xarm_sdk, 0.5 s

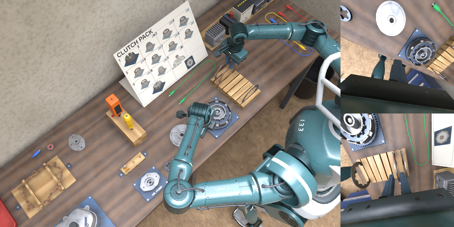R 527 -102 144, 1 2 -100, 100 0 1, 16. L 382 192 145, -2 -20 -98, 32 -93 18, 0. Base. Camera 82 597 1328, 34 -27 -90, -68 -74 -4
right.set_servo_cartesian([526.5, -102.2, 144.0, 179.4, -1.1, 90.1])
right.set_gripper_position(125)
left.set_servo_cartesian([382.4, 191.8, 144.5, 169.6, 4.9, 18.1])
left.set_gripper_position(0)
base.move(0.0, 0.0, 0.0)

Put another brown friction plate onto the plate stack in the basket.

right.set_servo_cartesian([526.2, -102.8, 120.1, 179.0, -0.6, 89.6])
left.set_gripper_position(3)
